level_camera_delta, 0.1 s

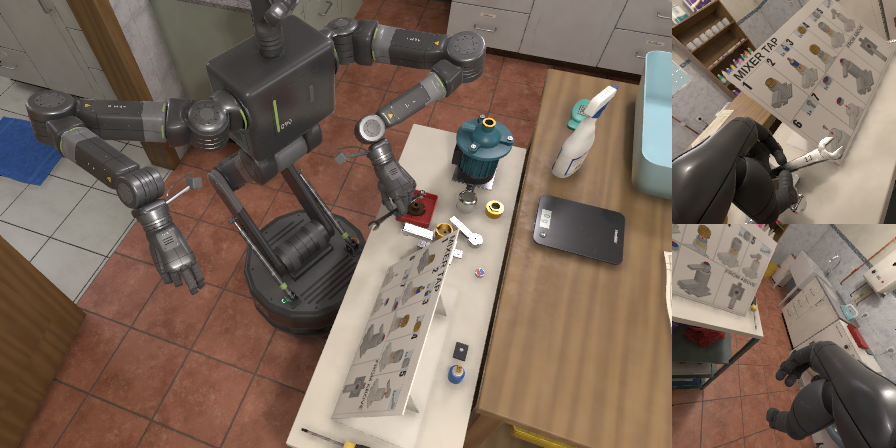R -353 931 512, -1 99 -15, 56 -12 -82, 35, tips 15 22 125, 24 72 126, 6 72 125, -10 40 66, -21 39 60. L 106 1027 739, 9 97 -23, -53 24 81, 2, tips 18 -34 106, 18 -57 109, 7 -45 63, -10 -43 56, -22 -42 51. Base. Camera 1976, -3 82 57, 100 4 0

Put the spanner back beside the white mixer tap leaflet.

R500500500500500500501t500499500m500499500r500500500l500500500 L466528463494471507498t501492495i502507496m500500500r500500500l500500500 B500500500
